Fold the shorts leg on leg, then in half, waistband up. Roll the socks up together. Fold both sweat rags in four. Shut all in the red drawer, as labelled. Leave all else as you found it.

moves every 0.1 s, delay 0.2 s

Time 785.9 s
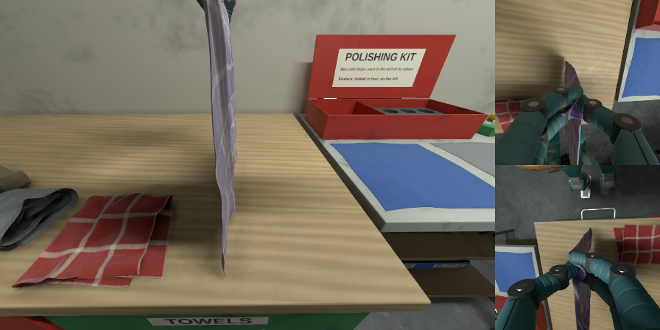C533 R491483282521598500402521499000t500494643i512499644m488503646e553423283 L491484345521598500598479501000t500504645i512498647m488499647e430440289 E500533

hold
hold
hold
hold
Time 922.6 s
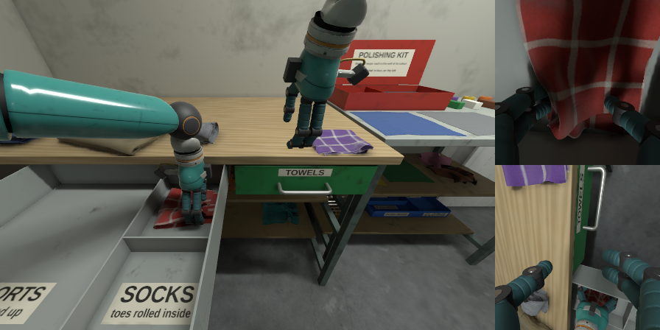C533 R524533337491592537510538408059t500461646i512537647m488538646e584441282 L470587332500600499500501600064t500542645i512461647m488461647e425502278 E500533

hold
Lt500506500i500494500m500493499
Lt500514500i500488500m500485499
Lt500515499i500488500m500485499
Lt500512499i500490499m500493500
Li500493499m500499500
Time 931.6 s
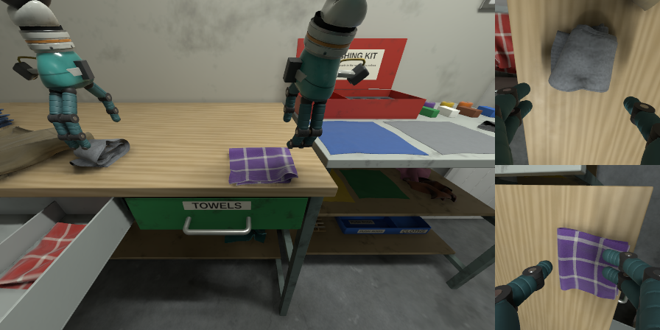C533 R524532337491592537510538408059t500461646i512537647m488538646e584440281 L413537345501600505499495600111t500565645i512436647m488437647e391473271 E500533

L488513501
L494509500
L498503500
hold
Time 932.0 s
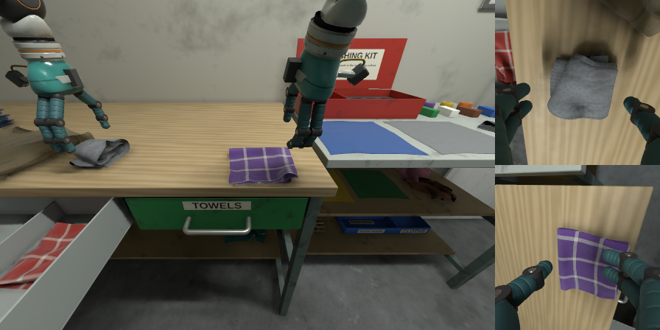C533 R524532337491592537510538408059t500461646i512537647m488538646e583440281 L406542346500600500499500600111t500565645i512436647m488437647e393475272 E500533

L500500500
L500501501
L500507501499500500500
L500513502
L500518501
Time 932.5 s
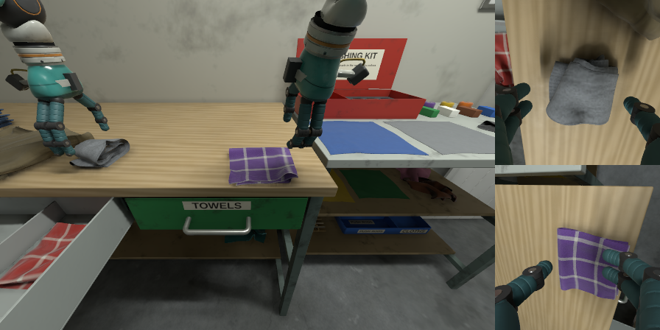C533 R524532337491592537510538408059t500461646i512537647m488538646e583440281 L405542346500600500499500600111t500565645i512436647m488437647e393475273 E500533

L500518500
L500516500
L500513500
L500509500
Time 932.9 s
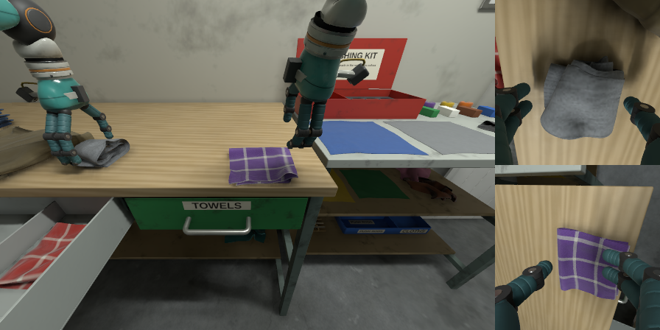C533 R524532337491592537510538408059t500461646i512537647m488538646e583440281 L405549346500600499499501600111t500565645i512436647m488437647e395479273 E500533

L500506500
L500503500
L500502500
hold
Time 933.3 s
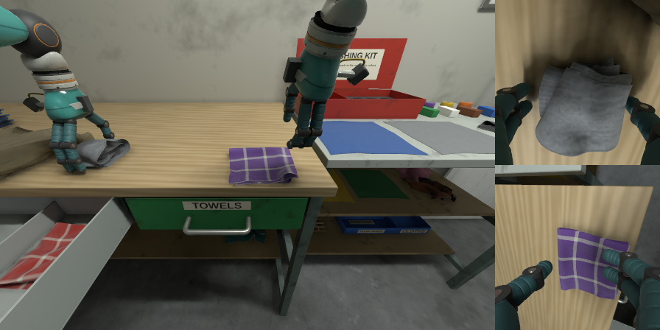C533 R524532337491592537510538408059t500461646i512537647m488538646e583440281 L405553346500600500499500600111t500565645i512436647m488437647e396481274 E500533

L500500500
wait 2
L500499500
hold
L500499500
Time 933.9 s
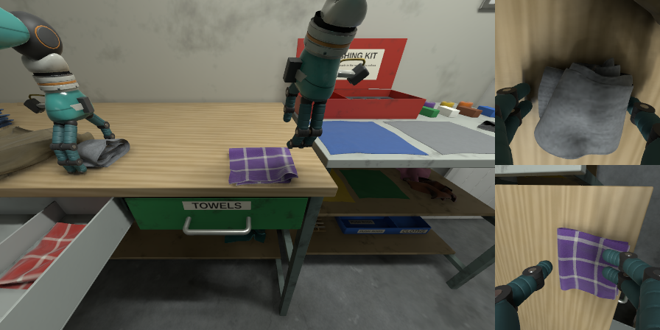C533 R524532337491592537510538408059t500461646i512537647m488538646e583440281 L405553346500600500499500600111t500565645i512436647m488437647e396481274 E500533

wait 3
Lt500490500i500508500m500507500
Lt500486500i500511500m500511500
Li500511500m500511500
Li500511500m500511500
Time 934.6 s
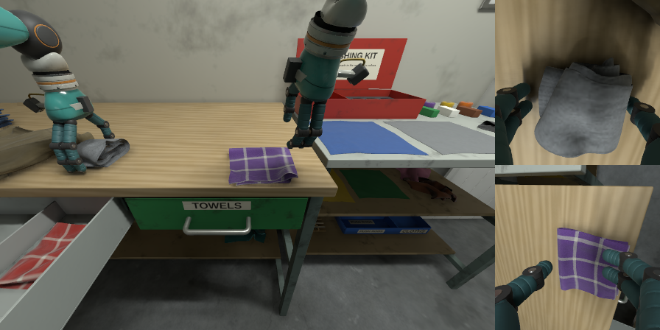C533 R524532337491592537510538408059t500461646i512537647m488538646e583440281 L405553346500600500499500600108t500563645i512438647m488438647e396481274 E500533

Lt500497500i500511500m500511500
Lt500497500i500511500m500511500
Lt500494500i500510500m500510500
Lt500492500i500505500m500505500
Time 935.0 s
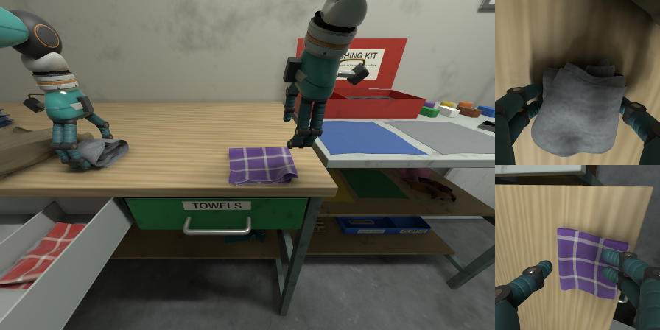C533 R524532337491592537510538408059t500461646i512537647m488538646e583440281 L405553346500600500499500600083t500551646i512452647m488452647e396481274 E500533

Lt500491500i500504500m500504500
Lt500502500i500501500m500501500
Lt500498500i500506499m500506499
Lt500494500i500509499m500509499
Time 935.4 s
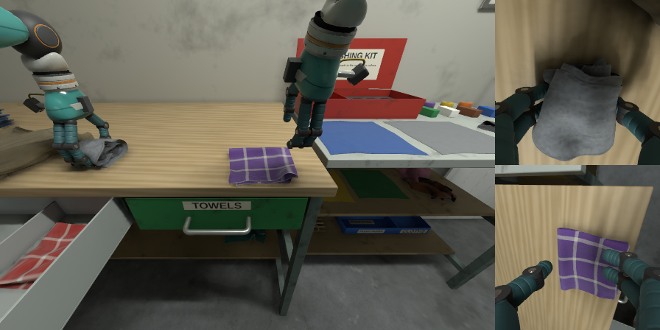C533 R524532337491592537510538408059t500461646i512537647m488538646e583440281 L405553346500600500499500600066t500544646i512461647m488460647e396481274 E500533

Lt500491499i500509499m500510499
Lt500491499i500508499m500509499
Lt500493499i500507499m500507499
Lt500501501i500492501m500493501
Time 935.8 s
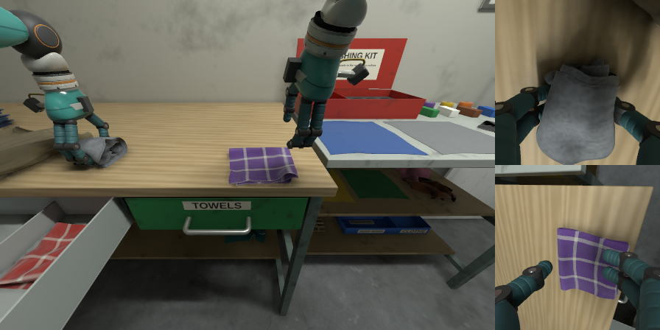C533 R524532337491592537510538408059t500461646i512537647m488538646e583440281 L405553346500600500499500600056t500541645i512468646m488467646e396481274 E500533

Lm500491501
Lt500504501i500491501
hold
hold
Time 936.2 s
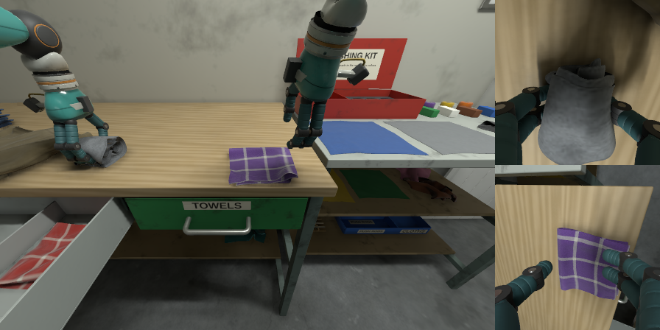C533 R524532337491592537510538408059t500461646i512537647m488538646e583440281 L405553347500600500499500600055t500538646i512466647m488466647e396481274 E500533

Lt500501500
hold
Lt500499500i500502500m500502500
L500501500t500490500i500510500m500510500
L500502500t500488500i500512500m500512500
Lt500488500i500512500m500512500
Lt500494500i500505500m500505500
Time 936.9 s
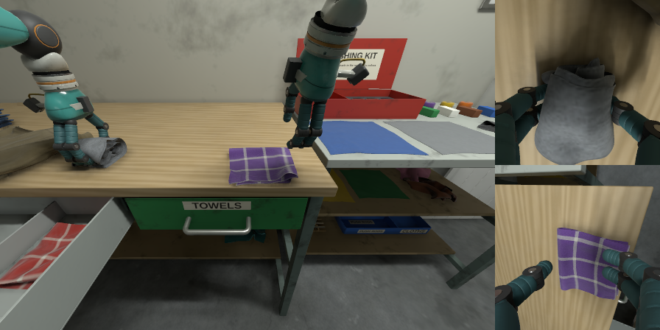C533 R524532337491592537510538408059t500461646i512537647m488538646e583440281 L405553346500600500499500600057t500539646i512464647m488464647e396481274 E500533

Li500501500m500501500
Lt500495498i500503499m500503499
Lt500492498i500506499m500506499
Lt500490497i500508498m500508498
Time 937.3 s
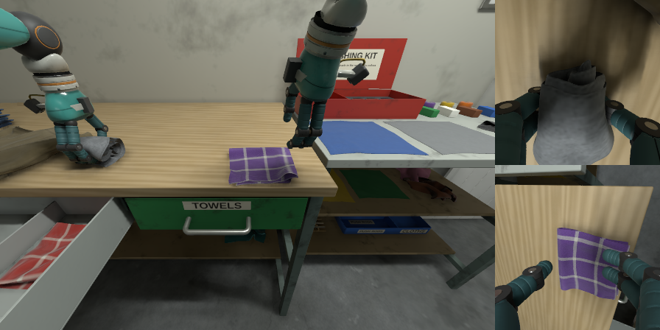C533 R524532337491592537510538408059t500461646i512537647m488538646e583440281 L405553346500600500499500600038t500529646i512474647m488474647e396481274 E500533

hold
Lt500495499i500505499m500505499
Lt500499500i500502500m500502500
Lt500500501i500500501m500501501
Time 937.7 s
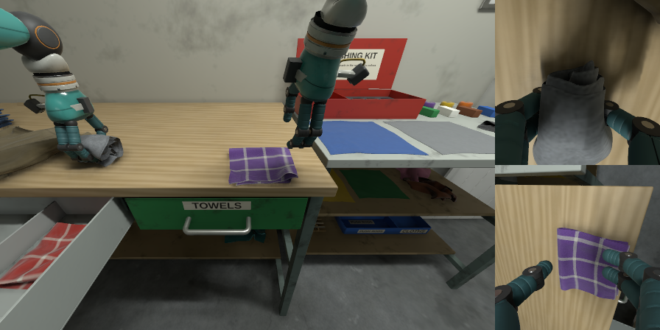C533 R524532337491592537510538408059t500461646i512537647m488538646e583440281 L405553346500600500499500600023t500520644i512481645m488480645e396481274 E500533

Lt500501501m500500501
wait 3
L500501500
hold
Lt500500501
hold
hold
Lt500499500
hold
hold
Lt500497499i500502500m500502500
Lt500494498i500505499m500505499
Lt500491497i500507498m500507498
Lt500492497
Lt500493498i500505499m500506499
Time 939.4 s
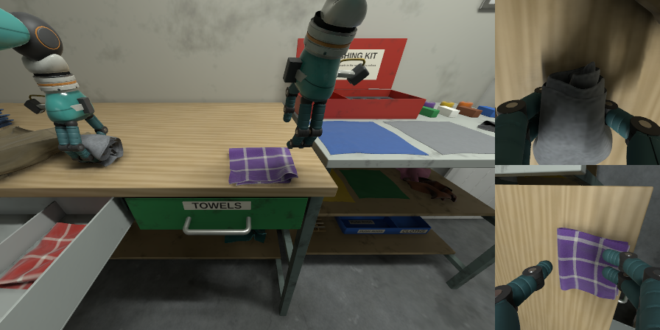C533 R524532337491592537510538408059t500461646i512537647m488538646e583440281 L405554346500600499499501600022t500520645i512482646m488481646e396481274 E500533

Lm500505499
Li500504499
Lt500494499i500505499m500505499
hold
Lt500494498
Li500505499m500506499
Lt500493498
Lm500506498
L500498500i500505498m500506498
L500492499501500500500
L500485498t500494498i500505499
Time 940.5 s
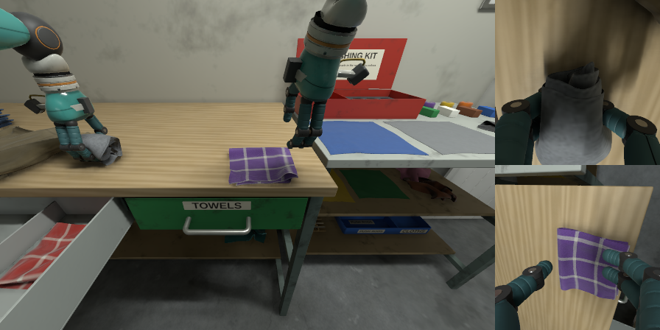C533 R524532337491592537510538408059t500461646i512537647m488538646e583440281 L405553346500600499499501600015t500516645i512485646m488484646e396481274 E500533

L500481495501498500500t500495498i500504499m500505498
L500483493500494500500t500496499m500504499
L500489493500488500500i500503499
L500494495500485499500t500496499
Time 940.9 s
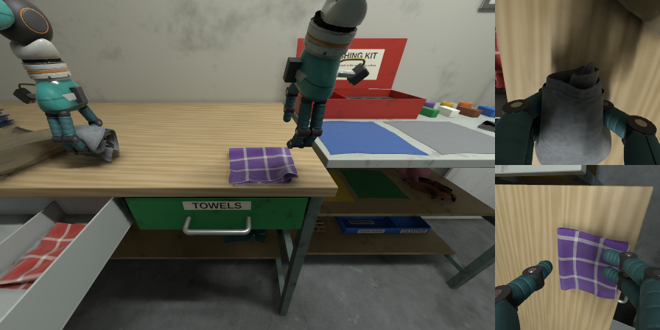C533 R524532337491592537510538408059t500461646i512537647m488538646e583440281 L405547345500600501497499600014t500516645i512485646m488485646e393479272 E500533

L499496495500483499500t500496499
L500497496500483499500t500497499i500502499m500503499
L500497496500483500500
L500497496500483500500i500502500
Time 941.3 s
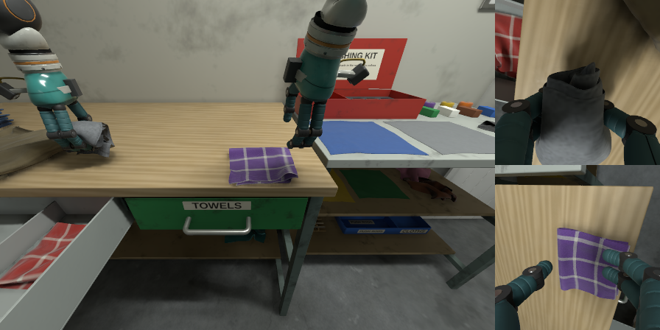C533 R524532337491592537510538408059t500461646i512537647m488538646e583440281 L405544342500600501471499596015t500517645i512485646m488484646e389477269 E500533

L500497496501483499500t500498499i500502500
L500498496501483499500
L500498497500483499500m500502499
L500498497500483499500
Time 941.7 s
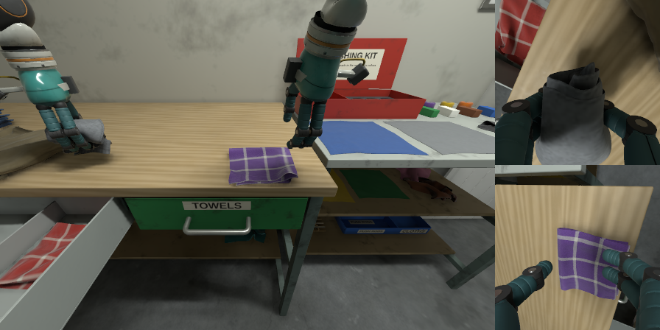C533 R524532337491592537510538408059t500461646i512537647m488538646e583440281 L405543341500600502450499587016t500517645i512485647m488484646e387477268 E500533

L500498497500483499500t500496499m500503499e496496497
L500498496500483500500i500503499
L500498496500484500500t500495499m500504499
L499499496500484499500t500496499
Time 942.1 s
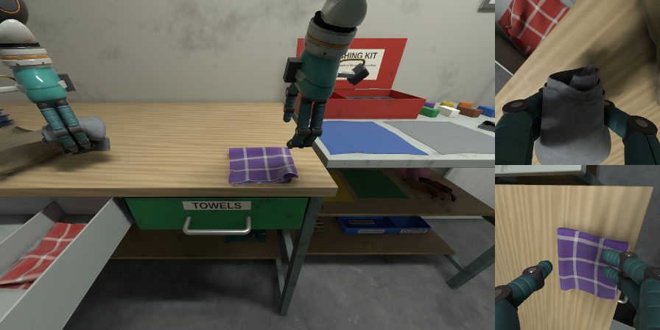C533 R524532337491592537510538408059t500461646i512537647m488538646e583440281 L405542339501600502430499571016t500517645i512485646m488484646e386476266 E500533

L499499497501483499500t500497499i500502499m500503499
L500499496501483499500t500498499
L500499496500483500500t500499500i500501500m500502500
L500499495500483500500
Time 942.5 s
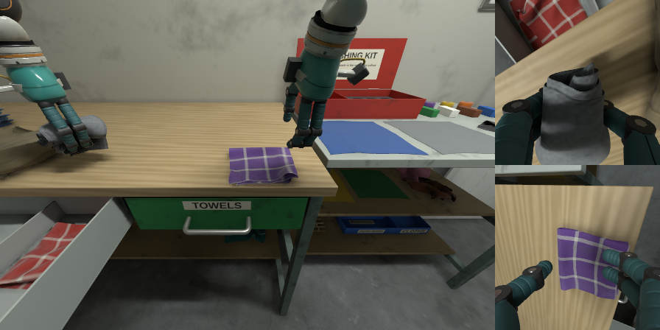C533 R524532337491592537510538408059t500461646i512537647m488538646e584440282 L405541338501600503414499551015t500517645i512485646m488484646e384476265 E500533

L500499495500483499500
L499500494500483499500
L500500494500483499500
L500500493501483499500
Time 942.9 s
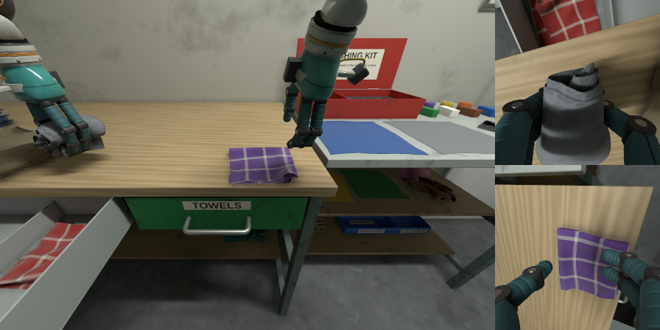C533 R524532337491592537510538408059t500461646i512537647m488538646e583440281 L405541336500600503404499528016t500518646i512485647m488484647e382476263 E500533

L500499492501484500500m500502500
L500500491500487500500
L500501488501493499500
L499501484m500502499e488493486
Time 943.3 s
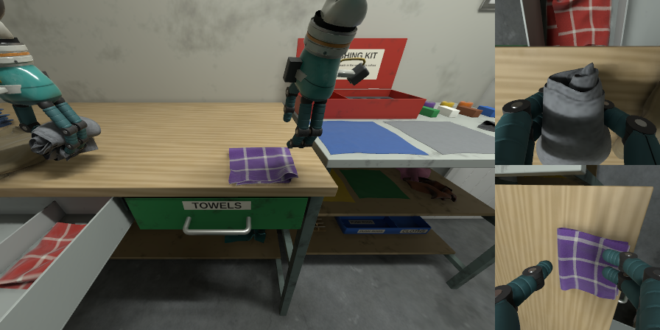C533 R524532337491592537510538408059t500461646i512537647m488538646e584440281 L405541332500600504400499503016t500518646i512485647m488484647e380476260 E500533

L499500479501500500500
L500501475501500500500
L500502472501500500500
L499502470501500500500
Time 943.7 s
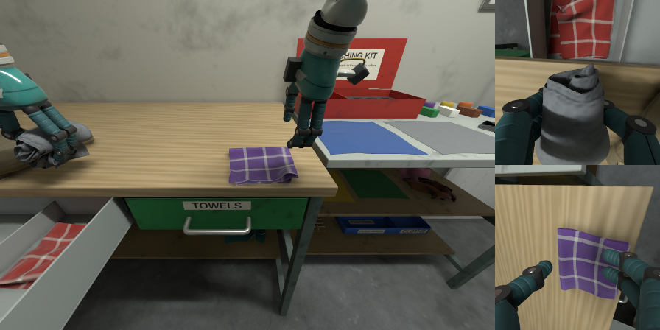C533 R524532337491592537510538408059t500461646i512537647m488538646e584440281 L405541325500600506400500500016t500517646i512485647m488484647e375473255 E500533

L499502468501500500500
L499503466502500499500t500499500
L499503466
L499503466501500500500
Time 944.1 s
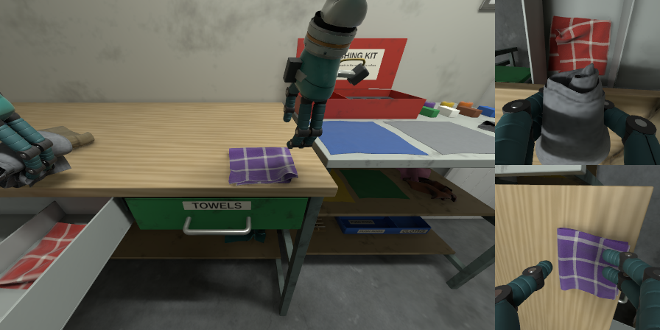C533 R524532337491592537510538408059t500461646i512537647m488538646e584440281 L404543309500600509400500499016t500518646i512485647m488484647e367469241 E500533

L500503468501500500500
L499503470501500500500t500498499
L499503471501500500500
L499504472502500500500
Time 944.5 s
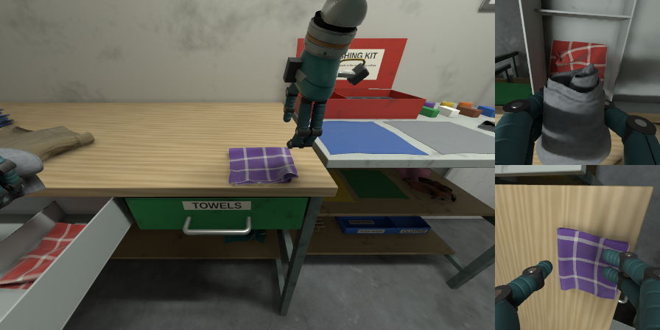C533 R524532337491592537510538408059t500461646i512537647m488538646e584440281 L404544297500599511400500499016t500518646i512485647m488484647e364464233 E500533

L500505472502501500500
L500507471502501499500
L499508471502500499500
L499508471502500500500
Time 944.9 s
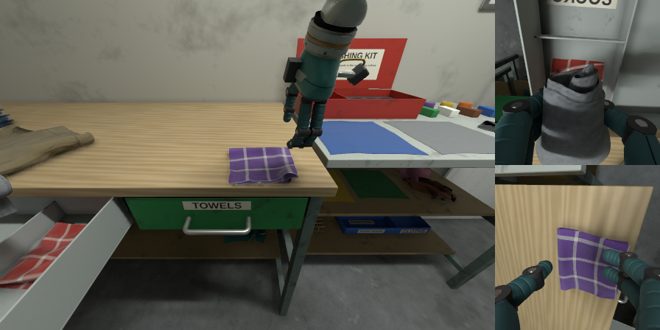C533 R524532337491592537510538408059t500461646i512537647m488538646e584440281 L404546285500599514400500500016t500518646i512485647m488484647e362457224 E500533

L500509472502500500500
L500510473502500500500
L499511474502500500500
L499511475502500500500
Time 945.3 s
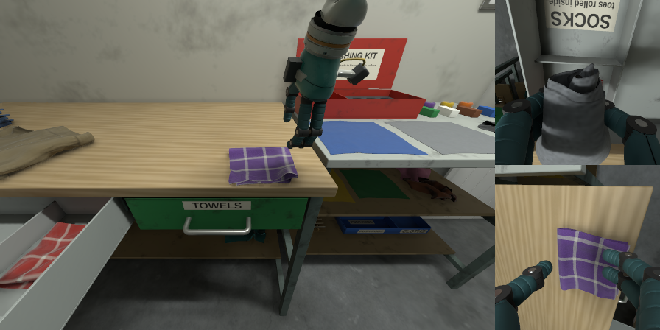C533 R524532337491592537510538408059t500461646i512537647m488538646e584440282 L403550271500598518400500500016t500518646i512485647m488484647e362449216 E500533

L500512475502500500500
L500512478
L500511483501500500500
L500511486501500500500
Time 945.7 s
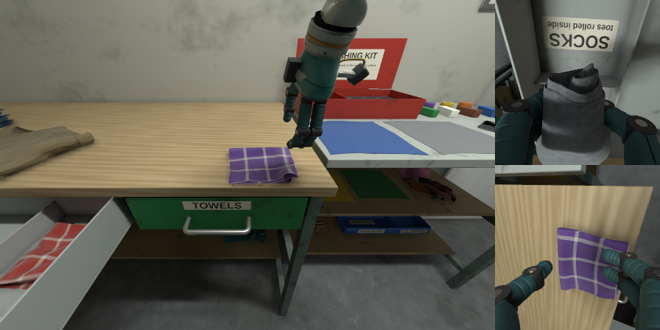C533 R524532337491592537510538408059t500461646i512537647m488538646e583440281 L403554261500598520400500500016t500518646i512485647m488484647e362447213 E500533

L500513486501500500500
L501518485502500500500
L501520484502500500500e497516496
L500517487
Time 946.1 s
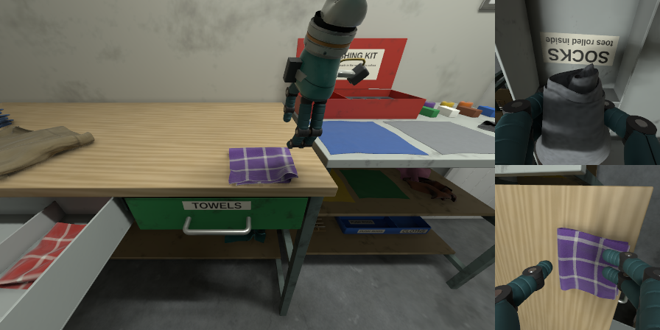C533 R524532337491592537510538408059t500461646i512537647m488538646e583440281 L403561254500597523400500500016t500518646i512485647m488484647e361449212 E500533

L499512492501500500500
L500506497
hold
hold
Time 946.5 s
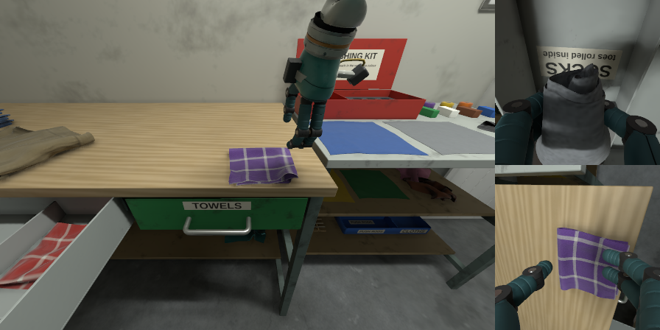C533 R524532337491592537510538408059t500461646i512537647m488538646e583440281 L403567250500597525400500500016t500518646i512485647m488484647e360454211 E500533

hold
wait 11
L499503500497499501500
L499507500494499502500
L499512499491499503500
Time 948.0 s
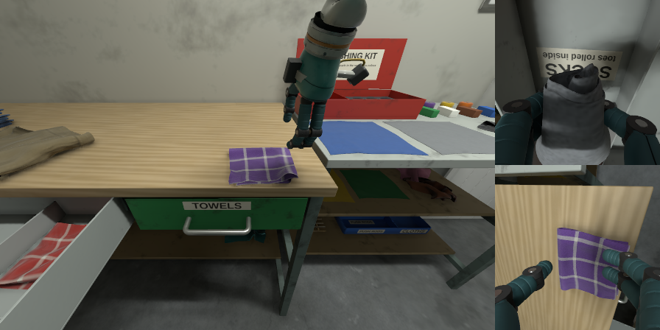C533 R524532337491592537510538408059t500461646i512537647m488538646e583440281 L403567250500597524400500500016t500518646i512485647m488484647e360454211 E500533

L498516499489499504500
L498517499488500505500
L499516499488500505500
L499516500492499504500
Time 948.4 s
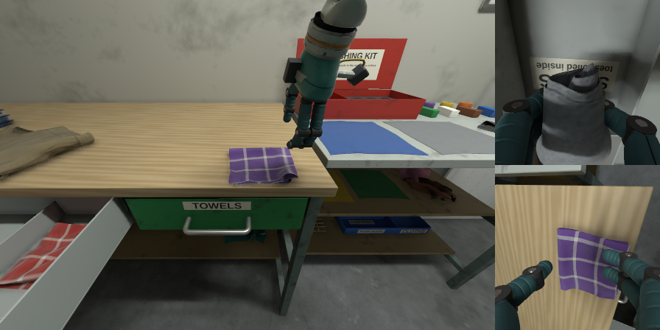C533 R524532337491592537510538408059t500461646i512537647m488538646e583440281 L402573249495599510400495499016t500518646i512485647m488484647e359462213 E500533

L499517500496499503500
L499517499499500503500
L499516499500500503500
L499513499500500503500
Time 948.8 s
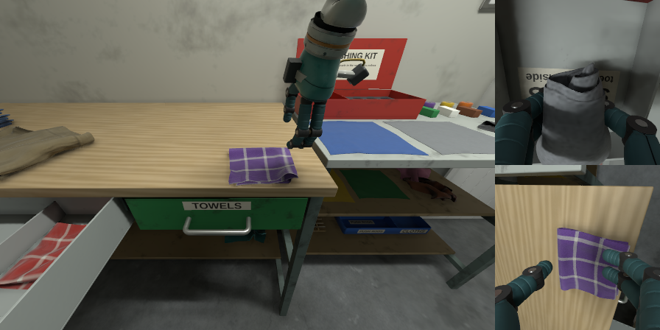C533 R524532337491592537510538408059t500461646i512537647m488538646e583440281 L402580249489599499401489499016t500518646i512485647m488484647e360474217 E500533

L500509500
L500505500
hold
L500500500
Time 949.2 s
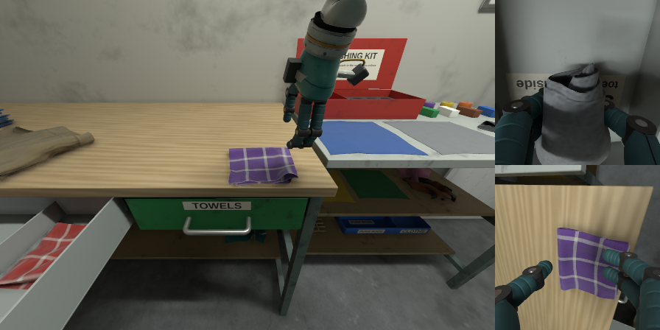C533 R524532337491592537510538408059t500461646i512537647m488538646e583440281 L402585249486599499401486499016t500518646i512485647m488484647e360480217 E500533

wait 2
Li500501500
Lt500501500i500498500m500498500
Lt500507500i500492500m500492500
Lt500510500i500488500m500489500
Lt500510500m500490500
hold
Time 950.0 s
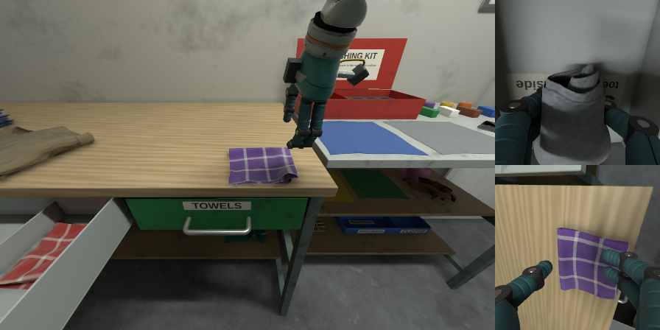C533 R524532337491592537510538408059t500461646i512537647m488538646e583440281 L402585249486599500401486499028t500524646i512479647m488478647e360481217 E500533

Lt500502500i500497500
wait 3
Lt500507500i500492500m500493500
Lt500515500i500485500m500485500
hold
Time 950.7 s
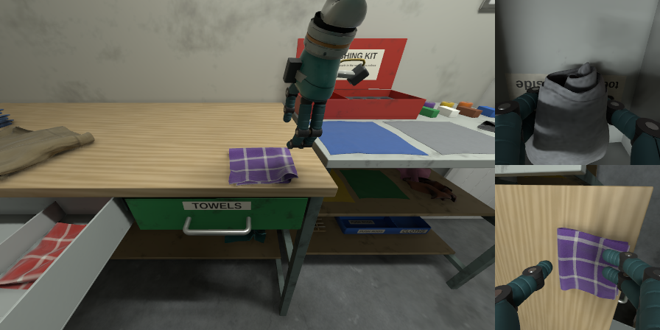C533 R524532337491592537510538408059t500461646i512537647m488538646e583440281 L402585249486599500401486499040t500529646i512472647m488472647e360481217 E500533

hold
hold
hold
hold
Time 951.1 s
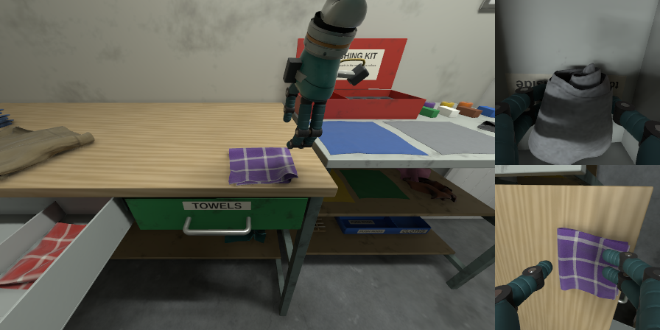C533 R524532337491592537510538408059t500461646i512537647m488538646e583440281 L402585249486599500401486499068t500543646i512459647m488458647e360481217 E500533

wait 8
Lt500509500i500491500m500491500
Lt500517500i500482500m500483500
Lt500516499i500481499m500481499
Li500483498m500483498
Li500488498m500488498
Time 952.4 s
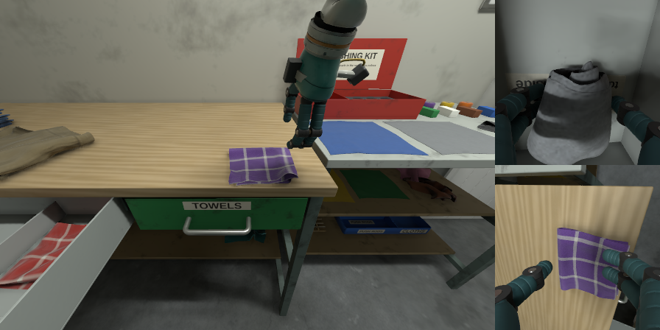C533 R524532337491592537510538408059t500461646i512537647m488538646e583440281 L402585249486599500401486499083t500552646i512452647m488451647e360480217 E500533

Lt500502500i500492499
hold
Lm500501500
Li500499500m500505501
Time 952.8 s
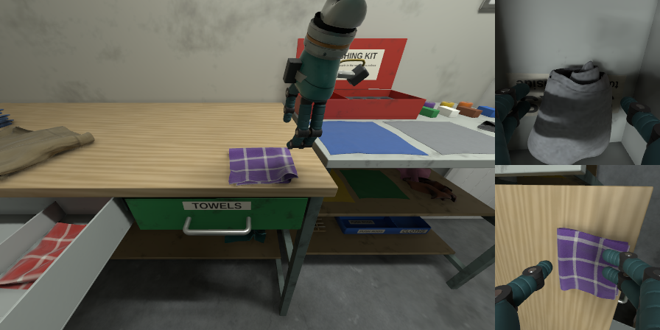C533 R524532337491592537510538408059t500461646i512537647m488538646e583440281 L402585249486599500401486499110t500561645i512435646m488434646e360480217 E500533

Li500501500
L500499500500500500500i500502501m500504501
L500495500501500498500i500503501m500504501
L501488501501500495500i500504500m500502500
L502482500500500494500i500504500m500501500
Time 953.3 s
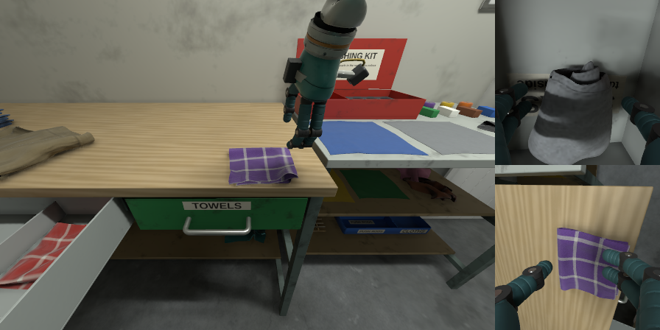C533 R524532337491592537510538408059t500461646i512537647m488538646e583440281 L402585249487599499401487499109t500562645i512434646m488437646e360480217 E500533

L502476500500500493500
L502472500500500493500
L501469501500500495500
L501467502
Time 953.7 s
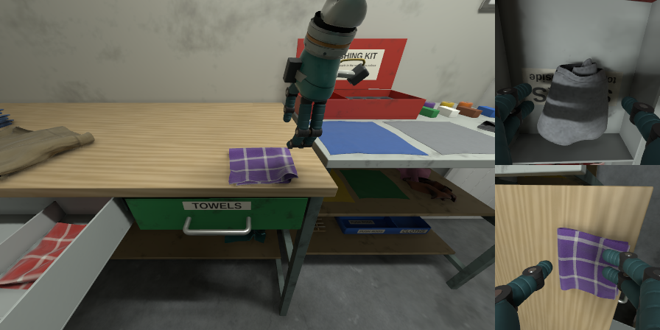C533 R524532337491592537510538408059t500461646i512537647m488538646e583440281 L403577249495600500400495499106t500562645i512439646m488439647e359470216 E500533

L501467504500502499500
L501470506500505499500
L501478506500505500500
L501490503
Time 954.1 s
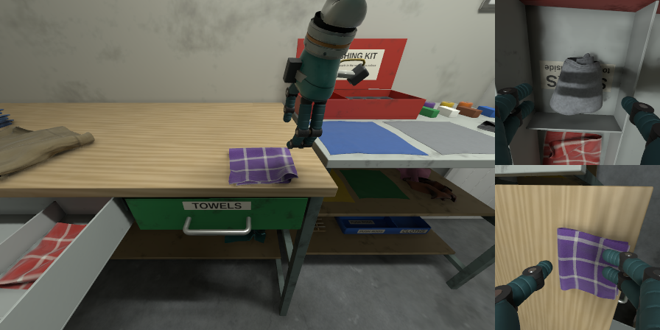C533 R524532337491592537510538408059t500461646i512537647m488538646e583440281 L403563250500600500400500500106t500562645i512439646m488439647e360455214 E500533

hold
hold
Rt500497500i500503500m500503500 L502493504500503500500t500497500i500505500m500504500
R500500499 L506485509500506501500t500489500i500513500m500512500
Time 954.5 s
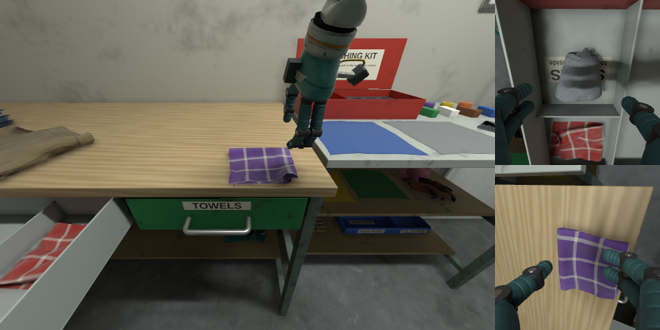C533 R524532337491592537510538408059t500461646i512537647m488538646e583440281 L403557251500600500400500505106t500562645i512439646m488439647e361450213 E500533

R500501498 L510478515500510502500i500513500m500512500
R500502498 L514475519500513502500t500491500i500513500m500512500
R499502497 L516479522500515502500t500494500i500506500m500511500
R499502497 L519486523501515502500t500495500i500506500m500505500
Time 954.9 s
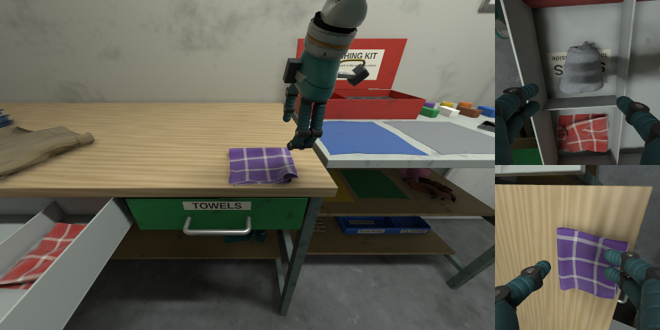C533 R524532336491592537510538408064t500459646i512540647m488540646e583440281 L407550256498600501401498516086t500553646i512451646m488450646e362449215 E500533

R499502497499499500500 L521491523501515502500t500494500i500505500m500505500
R499502496 L523493524501516503500t500493500m500503500
R500503496499499501500 L525493525502516503500t500501500i500503500m500504500
R500503496 L526494526502515502500t500501500m500501500
